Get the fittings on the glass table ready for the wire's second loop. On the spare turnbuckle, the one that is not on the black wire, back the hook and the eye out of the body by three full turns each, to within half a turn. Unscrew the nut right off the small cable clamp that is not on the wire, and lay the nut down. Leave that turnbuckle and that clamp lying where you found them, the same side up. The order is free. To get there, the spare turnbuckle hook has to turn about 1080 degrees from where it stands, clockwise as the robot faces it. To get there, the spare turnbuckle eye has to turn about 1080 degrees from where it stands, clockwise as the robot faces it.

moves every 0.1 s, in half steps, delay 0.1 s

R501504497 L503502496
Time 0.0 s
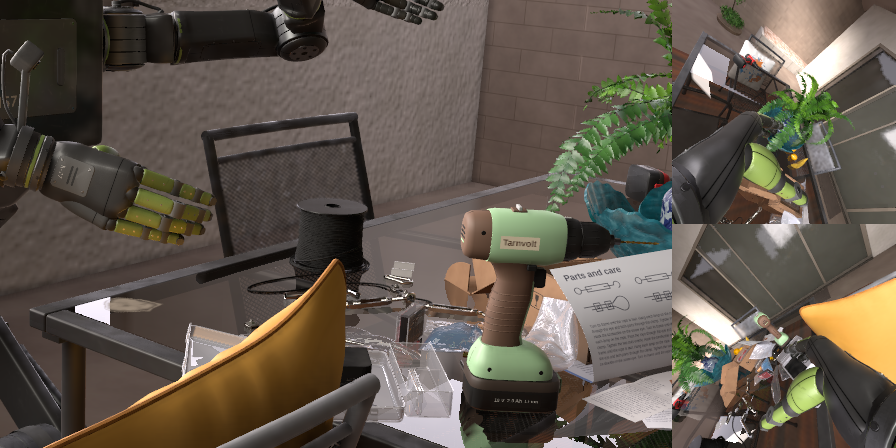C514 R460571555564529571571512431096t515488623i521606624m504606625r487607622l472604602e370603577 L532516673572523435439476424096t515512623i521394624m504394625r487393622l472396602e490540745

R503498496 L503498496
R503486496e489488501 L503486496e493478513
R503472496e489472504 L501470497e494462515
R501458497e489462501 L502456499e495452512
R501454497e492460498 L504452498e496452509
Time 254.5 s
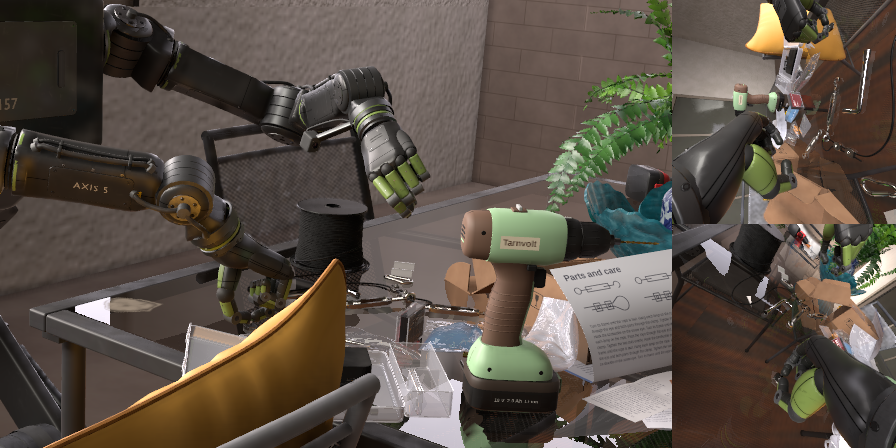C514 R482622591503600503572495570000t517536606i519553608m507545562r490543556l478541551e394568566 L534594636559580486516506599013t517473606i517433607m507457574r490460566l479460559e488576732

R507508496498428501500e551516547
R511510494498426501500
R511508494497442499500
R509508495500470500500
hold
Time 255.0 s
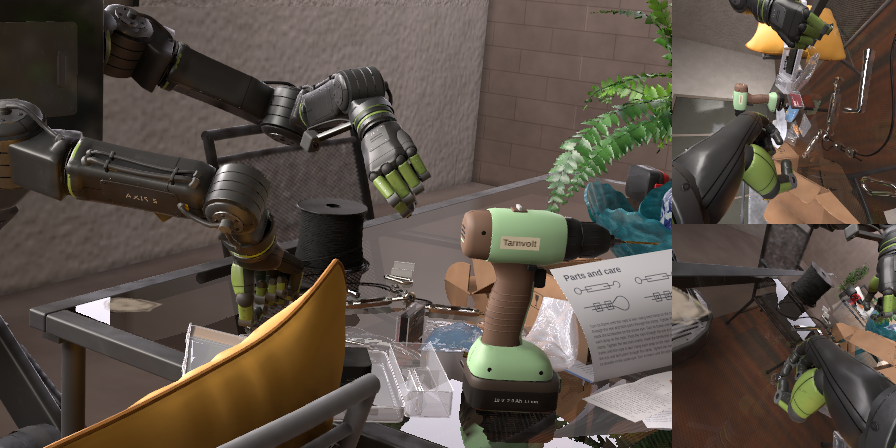C514 R483622592502600505527495596000t517536606i519553608m507545562r490543556l478541551e410567582 L534594636558580486516506599013t517473606i517433607m507457574r490460566l479460559e488576732

hold
hold
Rt501503498i501497498
R510506493t501500500i500499500
R510504493t500498500i500502500
R508502493500506500500t500495502i499505500
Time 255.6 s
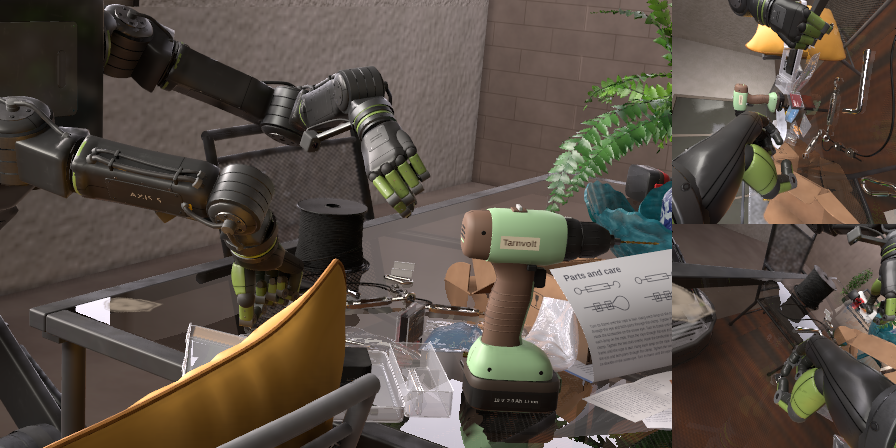C514 R482622592501600505526495596000t518536606i519553608m507545562r490543556l478541551e411567582 L534594636558580486516506599013t517473606i517433607m507457574r490460566l479460559e488576732

R505498493500530500500t499495500
R502494492500556500500t500499500i499506500m500499505r500499502l500499501
R501494493500572500500m500498507r500498506l500498505e399512416
R500498496502582499500m500498508r500499505l500499504
R501500497504582498500m499500506r500499503l501499506
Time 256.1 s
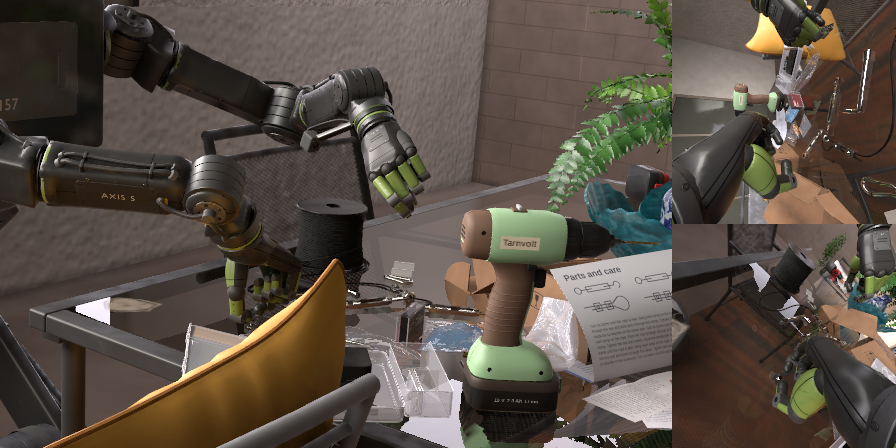C514 R482621591502600502565497576004t518533607i518561608m507543568r490541559l478540554e394571567 L534594636559580486516506599013t517473606i517433607m507457574r490460566l479460559e488576732

R499500498504576498500m499501505r501498504
R499502498502574499500m500500502l501499504
R502504499502572499500m500500502r500499503
R502502499502574499500
R501502497503578501500r500501501
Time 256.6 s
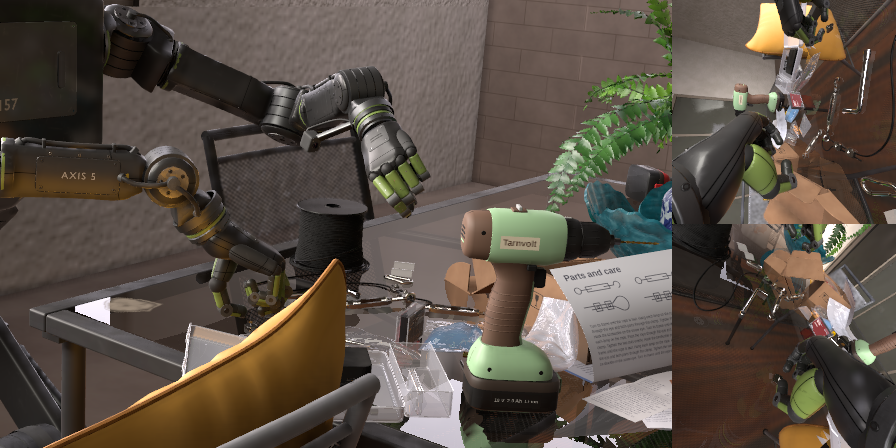C514 R482620591505600500599495515004t518533606i518561608m506543573r490539564l479539559e386569561 L534594636559580486516506599013t517473606i517433607m507457574r490460566l479460559e488576732

R503504496500584500500r500501501
R503504496500594500500r500501501
R501504497500604500500
R501502497500610500500
R501504497501612502500
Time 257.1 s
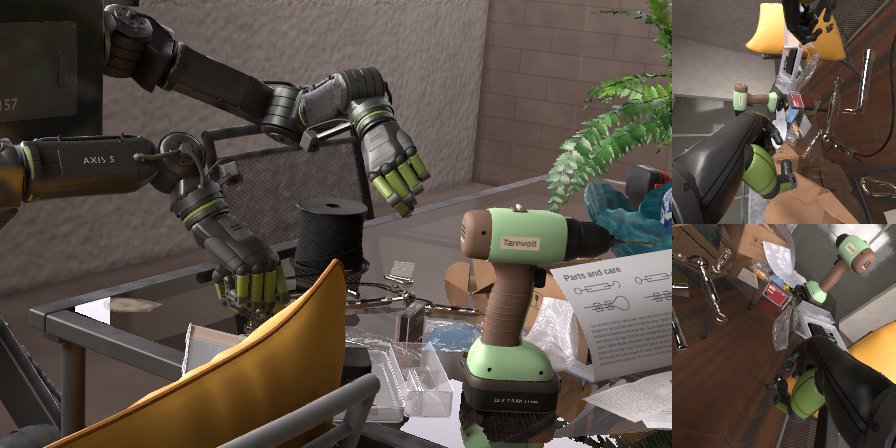C514 R481620591504600497576495435004t518533606i518561608m506543574r490540566l479539559e396576571 L534594636559580486516506599013t517473606i517433607m507457574r490460566l479460559e488576732

R500506500499610503500e574510578
R500508500499610503500
R501508502499606503500e569488585
R499512503502588504500e556468565
R501512502499548503500e530470529
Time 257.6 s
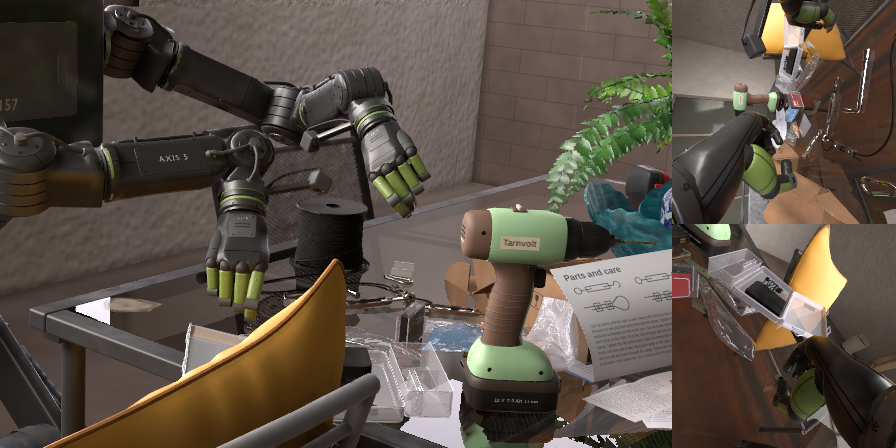C514 R481621591500600495487495401004t518533606i518561608m506543574r490540566l479539559e415574593 L534594636559580486516506599013t517473606i517433607m507457574r490460566l479460559e488576731

R502514499e506488503
hold
hold
hold
hold
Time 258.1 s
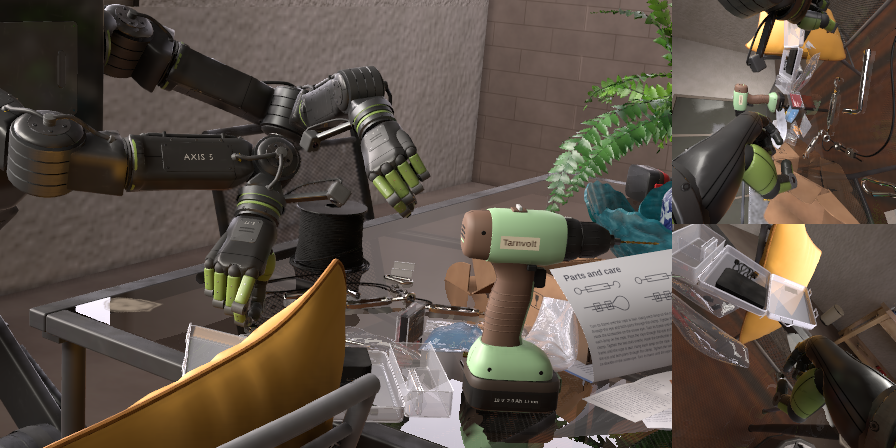C514 R480622591499600494474494404004t518533606i518561608m506543574r490540566l479539559e417573594 L534594636559580486516506599013t517473606i517433607m507457574r490460566l479460559e488576731

Rt500504500i501495500
hold
R505504497t500504500i501495500e496492489
Ri501495500
Ri500495500
Rt500497499i500499499
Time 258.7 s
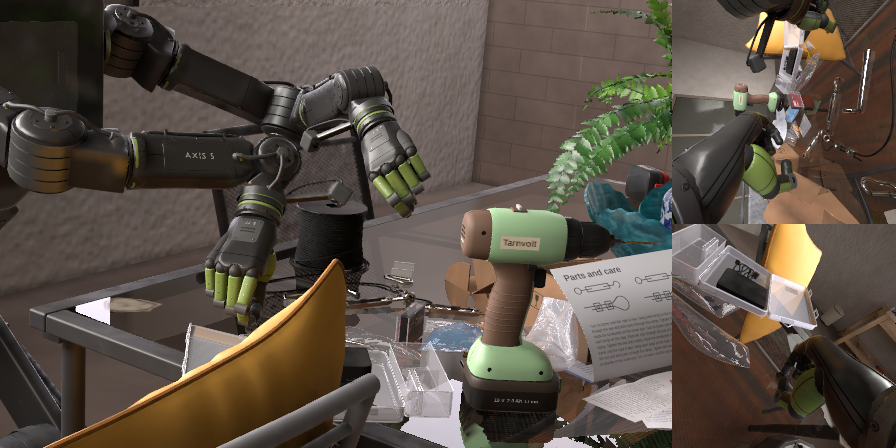C514 R480622591499600494474494404000t518537607i519555609m506543574r490540566l479539559e417572594 L534594636559580486516506599013t517473606i517433607m507457574r490460566l479460559e488576732

Rt500500498i500498498m500500499
Rt500502498i500497498m500500497r500500497l500501498
Ri500496498l501500497
Rt500503499m500500497r500500497
Rm500500497r500500497l500500498
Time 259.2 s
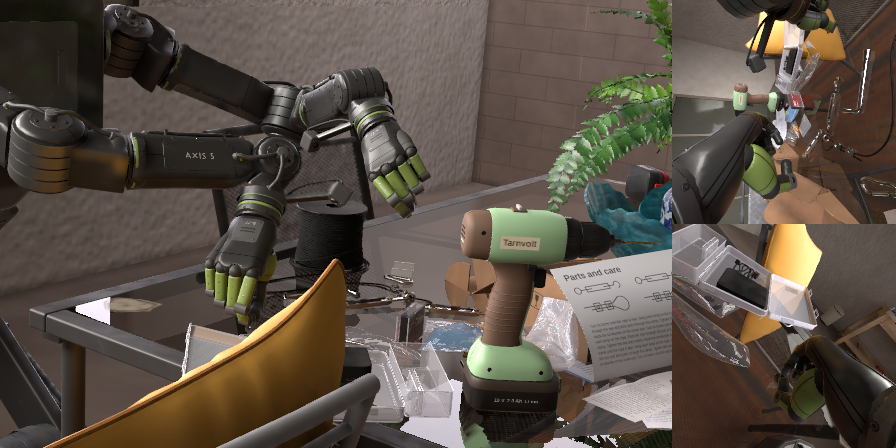C514 R480622591499600495474494404000t518536606i519554607m506543571r490540563l479539557e417572594 L534594636558580486516506599013t517473606i517433607m507457574r490460566l479460559e488576732

Rt501504499m500500497l500501498
Ri501496498m500500497r500501498
Rt501505498i501495498m500500497r500501498l500501498
hold
R504508498t501506497i501494497m500500497r499501497l500501498
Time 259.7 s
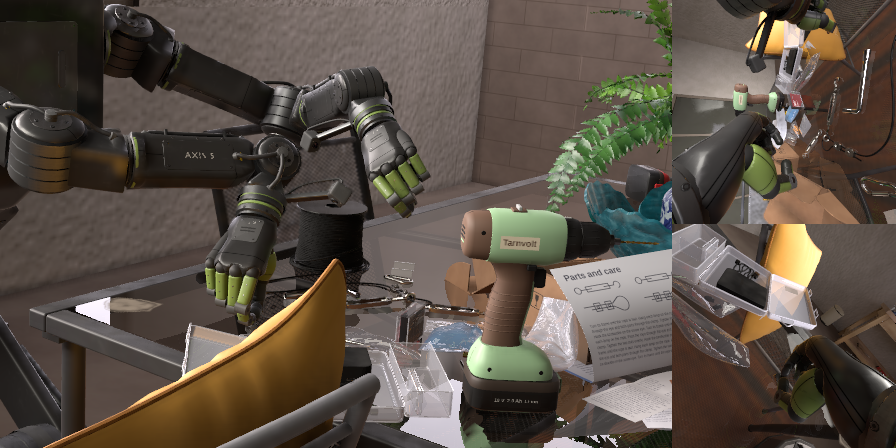C514 R480622591499600495474494404000t518536606i519553608m506543567r490541560l479540554e417572594 L534594636559580486516506599013t517473606i517433607m507457574r490460566l479460559e488576731

R504508498500492500500e493492479
R503508496500474500500e483480457
R503508496503452501500m500501498r500501498l500501498e469482439
R502508495503428501500e453486423
R502508495501410502500e440486414
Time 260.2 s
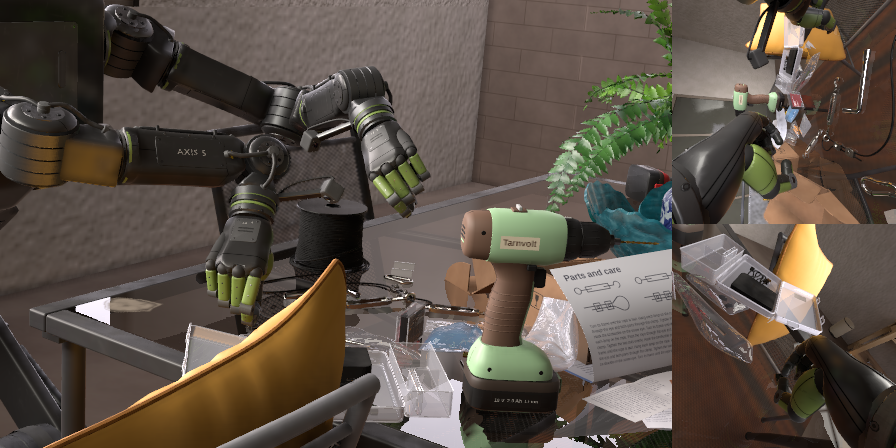C514 R481622591500600495500495400000t518536606i519553608m506544563r490542557l478542552e412568584 L534594636559580486516506599013t517473606i517433607m507457574r490460566l479460559e488576731

R503508496501398502500e428490414
R503508496501390502500e420488416
R503508496500386500500e413480420
R501508497500388500500e421476434
R502506499500398500500e437472450
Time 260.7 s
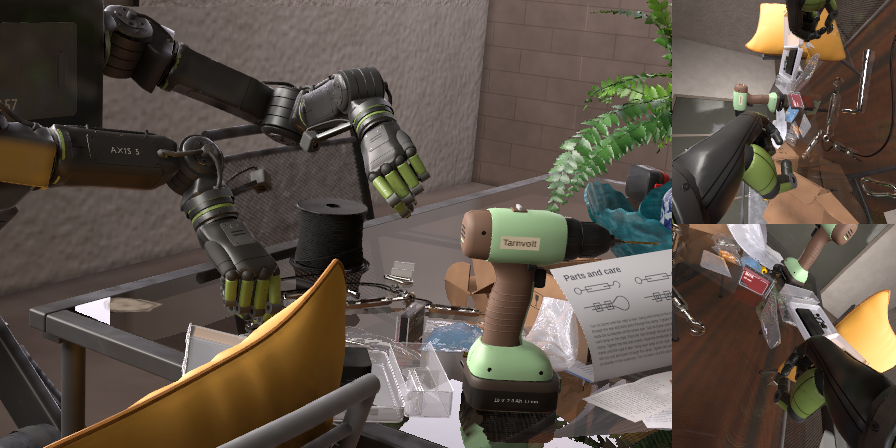C514 R481622590504600496583495444000t518536606i519553608m506544563r490542556l478542551e393564565 L534594636559580486516506599013t517473606i517433607m507457574r490460566l479460559e488576731

R502508499503406501500
R504508498503418501500
R504506495502430499500
R504506495500438500500
R503506494500440500500
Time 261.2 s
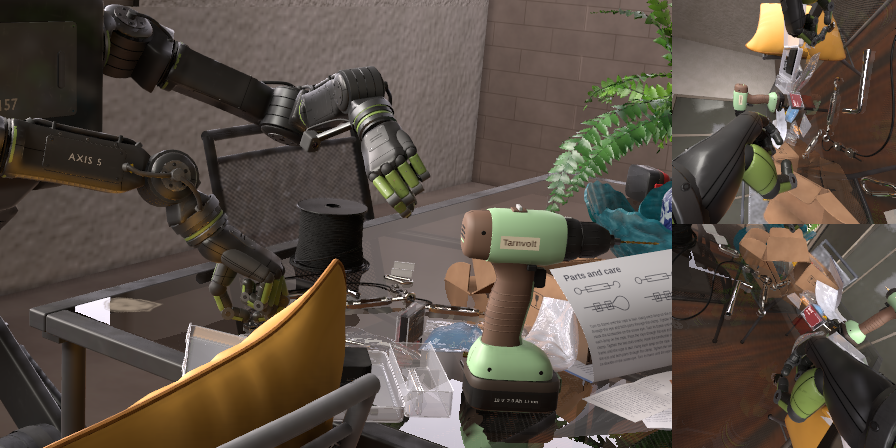C514 R482622591504600500598496518000t518536606i519553608m506544563r490542556l478542551e389560560 L534594636559580486516506599013t517473606i517433607m507457574r490460566l479460559e488576732

R506506494500438500500
R506506494500436500500
R505506497500436500500e513542520
R505506497502434499500e523546531
R507506496500430500500
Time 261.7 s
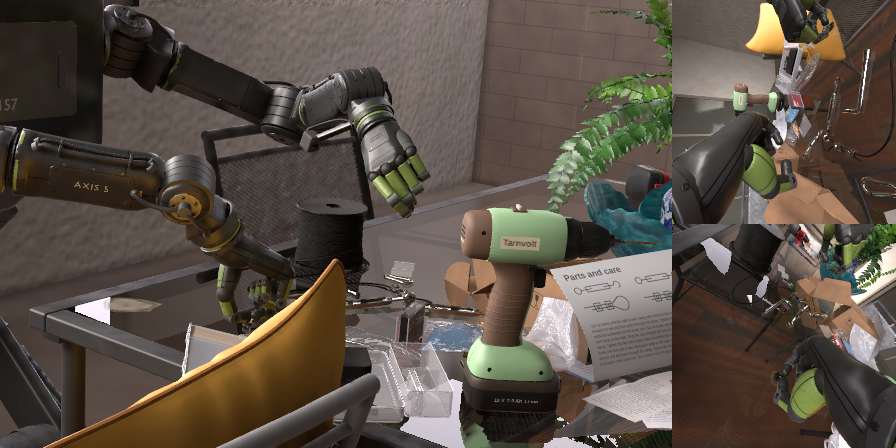C514 R482622591503600503572496569000t518536606i519553608m506544563r490542556l478542551e395569567 L534594636559580486516506599013t517473606i517433607m507457574r490460566l479460559e488576732

R509508495498426501500
R512508493498430501500
R511508494500456500500
hold
R507508492498498501500
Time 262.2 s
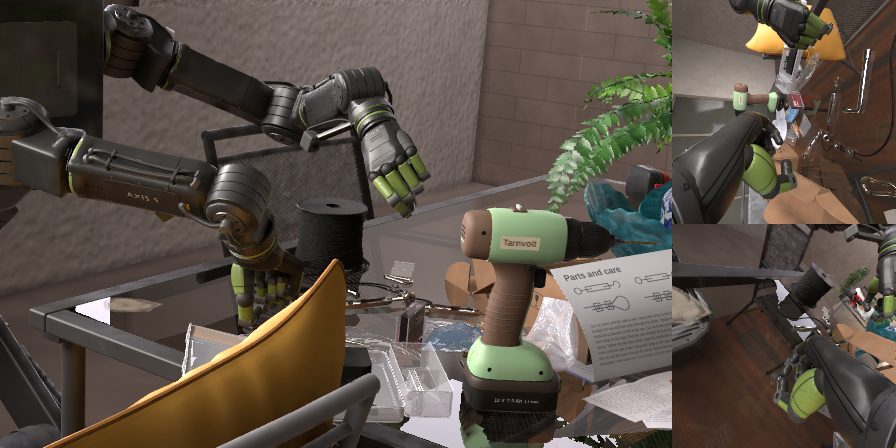C514 R483622592502600505526495596000t518536606i519553608m506544563r490542556l478542551e411567582 L534594636558580486516506599013t517473606i517433607m507457574r490460566l479460559e488576732

hold
hold
R509506491t500505498i501495497
R509504491t500502499i500498499
Rt500499500i500501500
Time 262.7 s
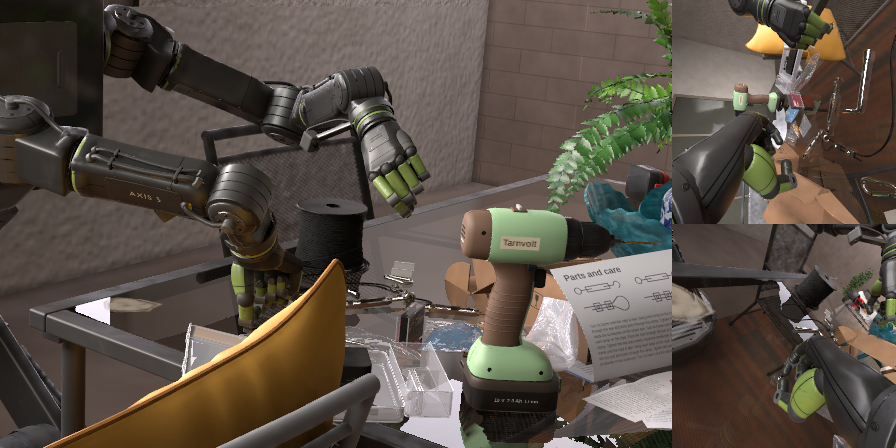C514 R482622592502600504526495596000t518536606i519553608m506544563r490542556l478542551e411567581 L534594636558580486516506599013t517473606i517433607m507457574r490460566l479460559e488576732

R510502493500506500500t500496501i499503500
R508498493500530500500t500495500i499505500
R503494494501556502500t500498500i499506500m500499503r500498502l500499501
R499494494502572499500m500499507r500498506l501498505
R500496496502578499500i500503500m500498507r500500505l500499503
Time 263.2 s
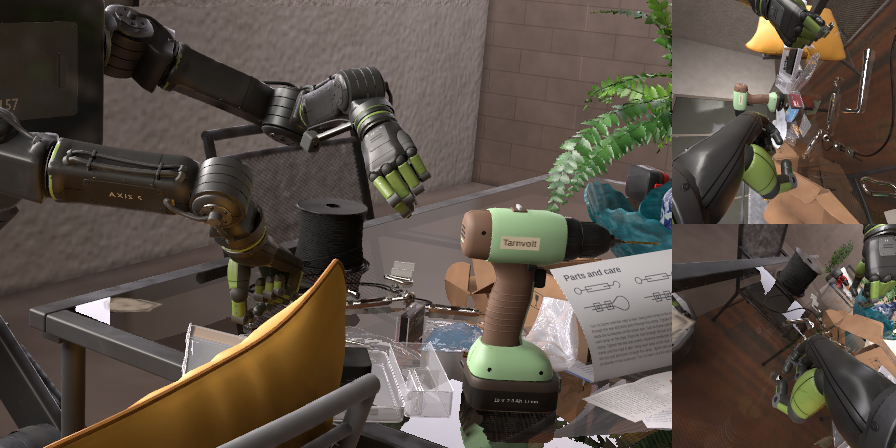C514 R482621591502600503559496581004t518533606i518560608m506543566r490541558l478541553e398570570 L534594636558580486516506599013t517473606i517433607m507457574r490460566l479460559e488576732

R501500497502580499500m500500506r500500503l501498505
R501502497502578499500m500500502r500500502l501499504
R499502498504572498500m500501504r500500502
R500502500502572499500m500500502r500500502l500500502e469492481
R502504499503574501500m500500502r500500502l500500502
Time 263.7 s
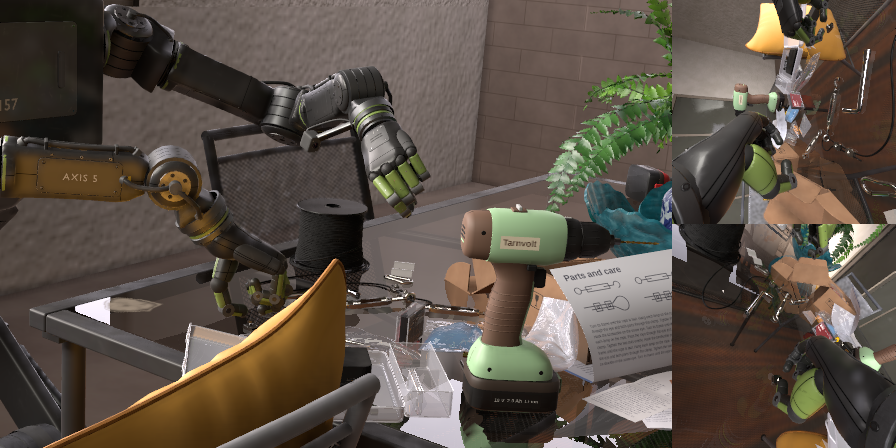C514 R482620591504600500597496523004t518533606i518561608m506543573r490541563l479539558e386568561 L534594636559580486516506599013t517473606i517433607m507457574r490460566l479460559e488576732

R501504497502576499500m500501501r500500502l500500501
R503504496500582500500r500500502
R503502496500594500500
R501504497500606500500r500499501e549520539
R501504497500610500500
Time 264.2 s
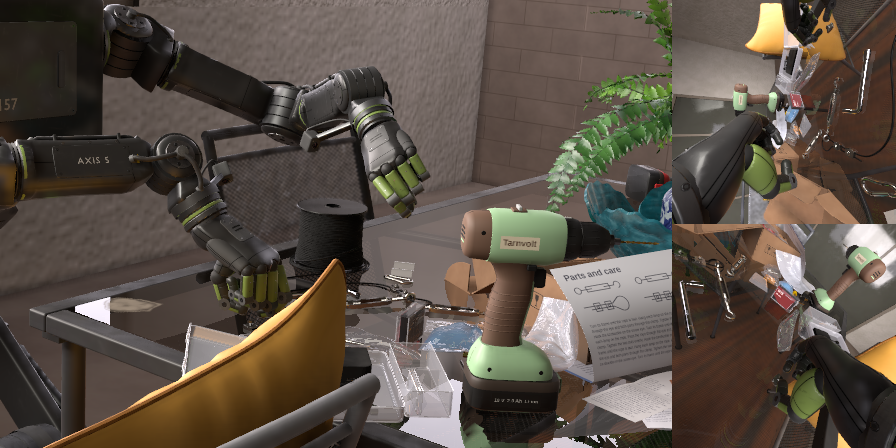C514 R481620591504600498583495444004t518533606i518561608m506544574r490541566l479539559e392574567 L534594636559580486516506599013t517473606i517433607m507457574r490460566l479460559e488576732

R502504499499610503500
R500506500499610503500e576510577
R500506500499610503500
R500508500499606503500e569492585
R499512503501590502500e558474569
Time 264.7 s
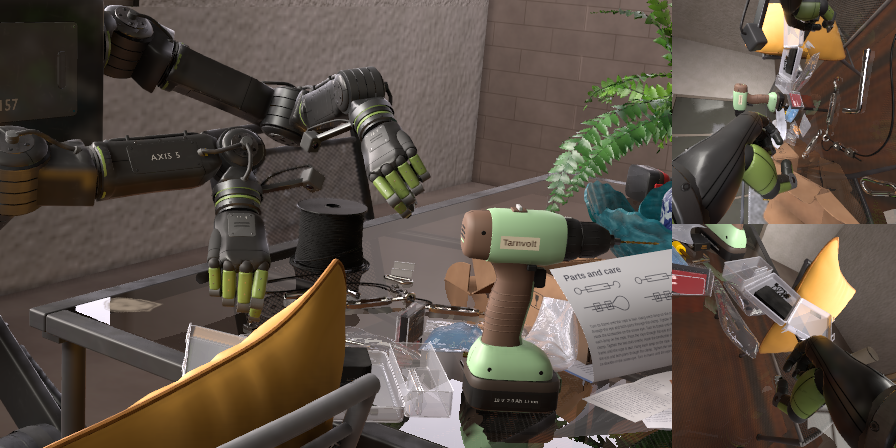C514 R481621591501600495497495400004t518533606i518561608m506544574r490540566l479539559e412576589 L534594636559580486516506599013t517473606i517433607m507457574r490460566l479460559e488576732

R501512502501552502500e530474534
R502512499e507488505
R504510498
hold
hold
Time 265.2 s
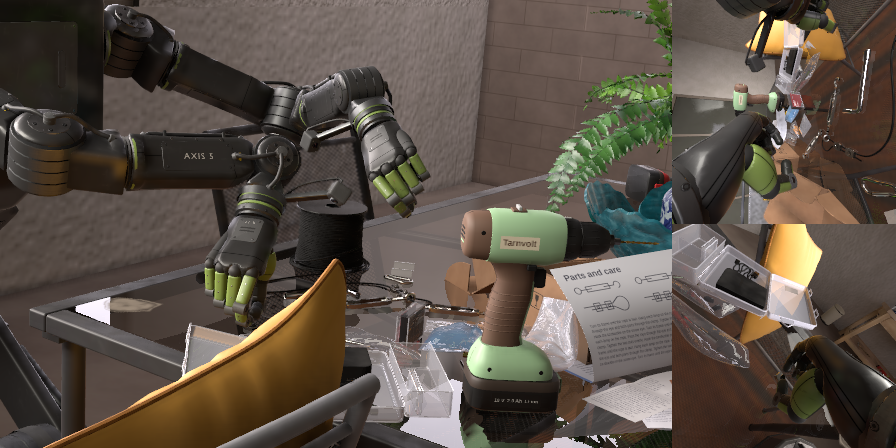C514 R480622591499600495474495404004t518533606i518561608m506544574r490540566l479539559e417572594 L534594636559580486516506599013t517473606i517433607m507457574r490460566l479460559e488576731

Rt500502500i500498500
Rt500505500i500495500
R502506499e495494487
Ri501495500
R503504496i501495500
Rt500496500i500499500
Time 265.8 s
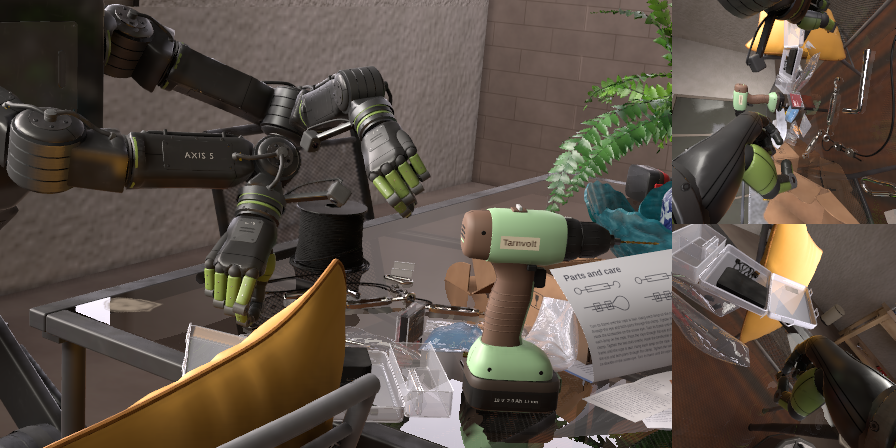C514 R480622591499600495474495403000t518538606i519556608m506544574r490540566l479539559e417572594 L534594636559580486516506599013t517473606i517433607m507457574r490460566l479460559e488576732

Rt500499499i500498498r500500499
Rt500502498i500498498m500500497r500500497l500500498
Rt500504498i500496498
Rt500503499m500500497r500500497l501500497
Rm500500497r500500497
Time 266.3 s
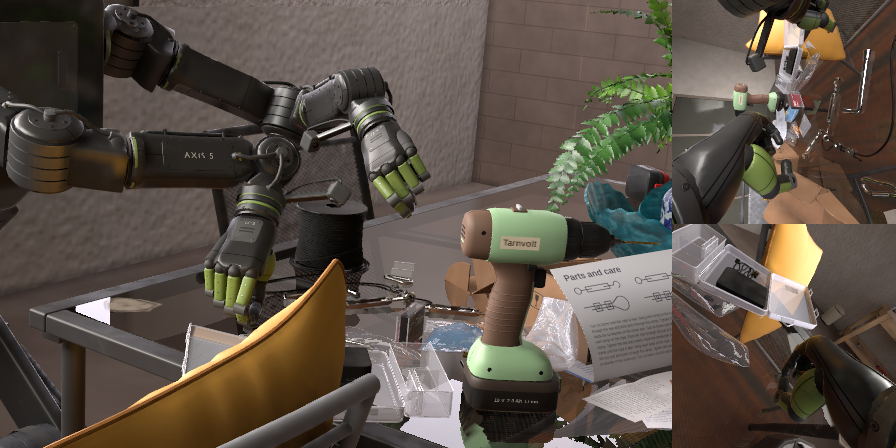C514 R480622591499600495474495403000t518536605i519554607m507544571r490540563l478539558e417572594 L534594636558580486516506599013t517473606i517433607m507457574r490460566l479460559e488576731

Rt501504499i501496498m500500497l501501498
Rt500505498i501495497m500500497r500500497l500500498
Ri501494497m500500497l500500498
hold
R504506498t501506498m500500497r500501498l500501498
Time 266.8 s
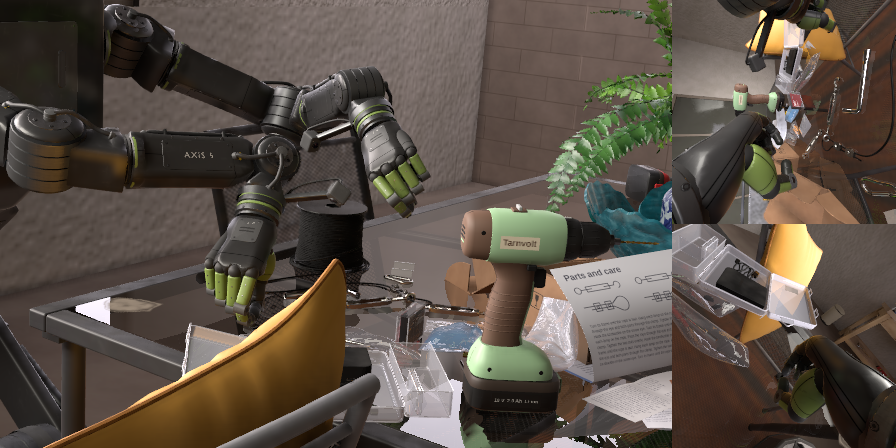C514 R480622591499600495474495403000t518536606i519554608m507544566r490540559l479539554e417571594 L534594636559580486516506599013t517473606i517433607m507457574r490460566l479460559e488576731

R504508498
R504508498500486500500e489486472
R504508498500466500500m500501498r500501498l500501498e480478451
R502508495501440502500e463482432
R502508495501420502500e450484420
R502508495500406500500r499501499l500501499e435488415
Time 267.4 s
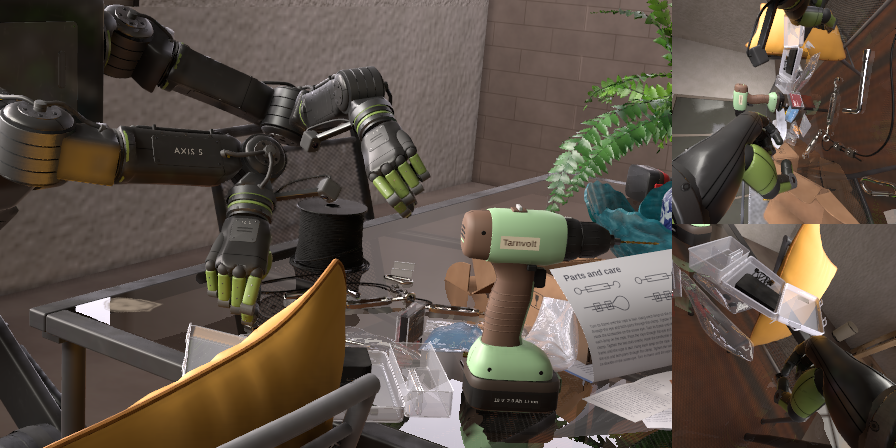C514 R481622591500600495507495400000t518536606i519554608m507545563r490541556l478541551e411568582 L534594636558580486516506599013t517473606i517433607m507457574r490460566l479460559e488576731

R502508495500396500500e424490414
R503508496501388502500e417484418
R503508496501384502500e416476425
R504506498500392500500e426474440
R504506498502404499500
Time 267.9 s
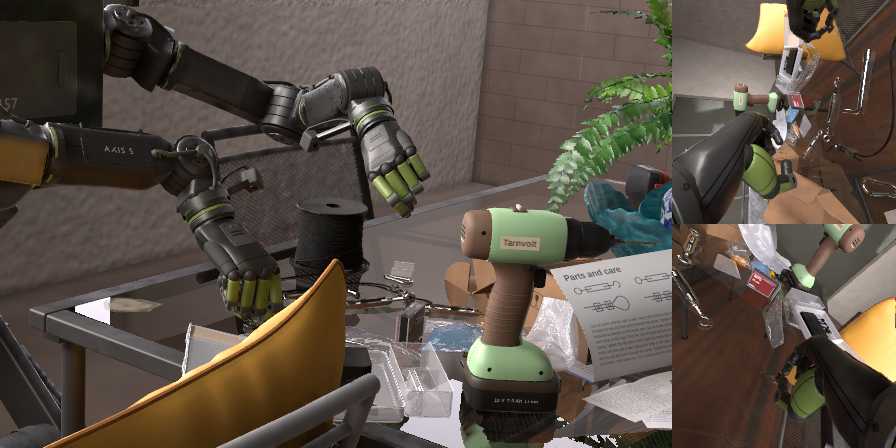C514 R481622591504600497587495452000t518537606i519554608m507545563r490542556l478542551e392563563 L534594636558580486516506599013t517473606i517433607m507457574r490460566l479460559e488576731

R504508498502412499500
R504506495502422499500
R503506494500434500500
R505506493500440500500
R506506494500440500500
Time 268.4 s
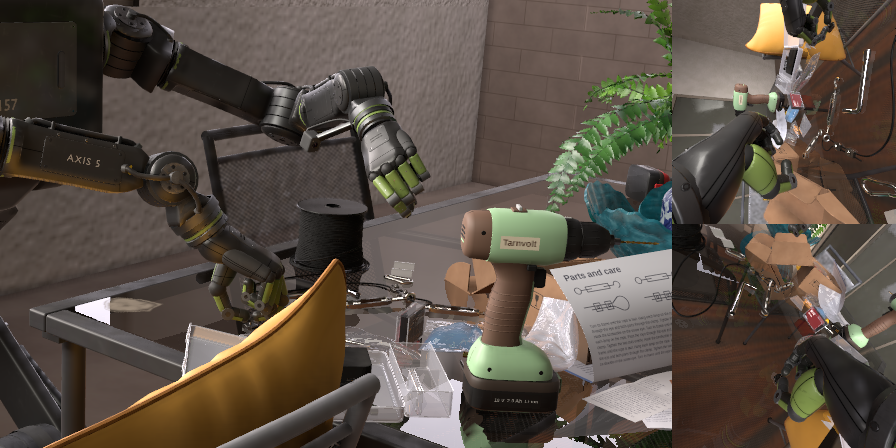C514 R482622591504600500597496522000t518537606i519554608m507545563r490542556l478542551e389560560 L534594636559580486516506599013t517473606i517433607m507457574r490460566l479460559e488576732

R507506496499438498500
R507506496499436498500e508536514
R507506496500434500500e519546526
R507506496500430500500e533538536
R506508494500428500500e551514543
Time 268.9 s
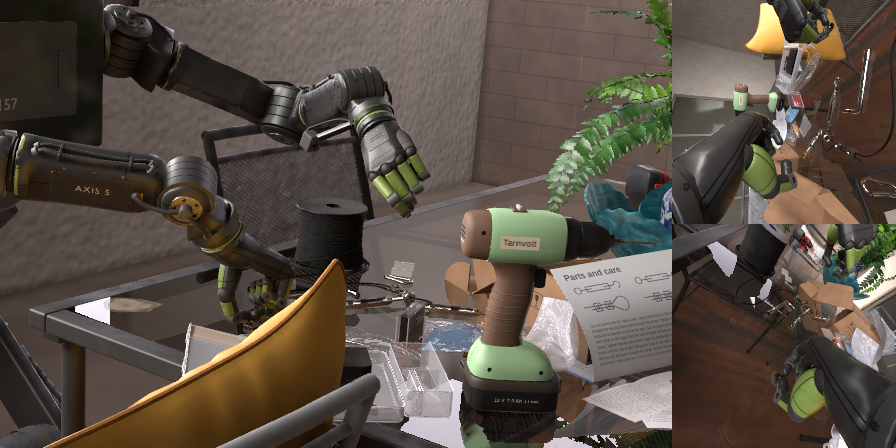C514 R482622591503600503568495573000t518537606i519554608m507545563r490542556l478542551e396570568 L534594636559580486516506599013t517473606i517433607m507457574r490460566l479460559e488576732

R510508493498426501500
R511508494498438501500
R509508495500468500500
hold
hold
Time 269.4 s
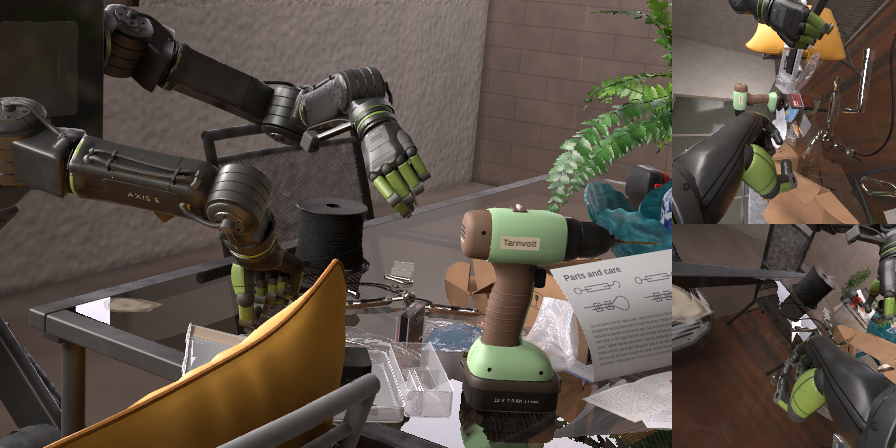C514 R483622592502600505527495596000t518537606i519554608m507545563r490542556l478542551e410567581 L534594636558580486516506599013t517473606i517433607m507457574r490460566l479460559e488576732

hold
R508506493t500504498i501495497r500501500
R510504493t500501499i500498499
R510504493t500499500i500501500r500499500
R508502493500504500500t500496501i499503500r500499500
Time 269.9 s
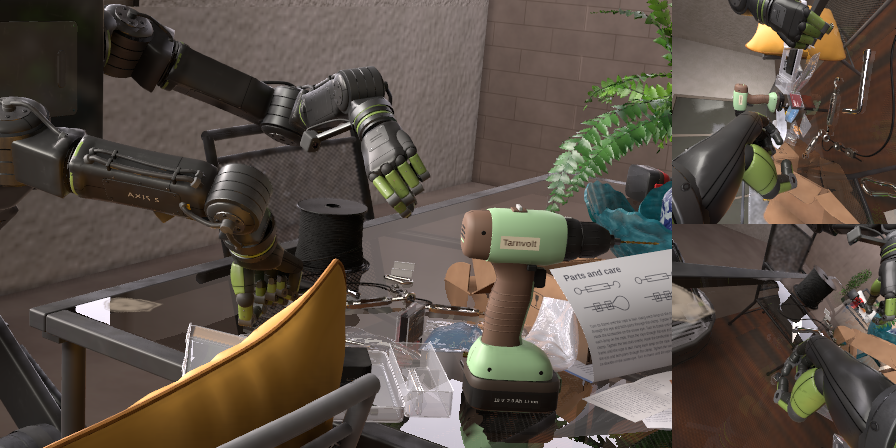C514 R482622592502600505527495596000t518536606i519554608m507545563r490543556l478542551e410567581 L534594636558580486516506599013t517473606i517433607m507457574r490460566l479460559e488576732

R505498493501530502500t500495500i499505500
R503494494501560502500t500498500i499506500m500499504r500500503l500499501
R499494494500576500500m500498507r500499503l501498505e398510412
R498498496502578499500m500498508r500499507l500498504
R501500497504578498500m500500506l501498506
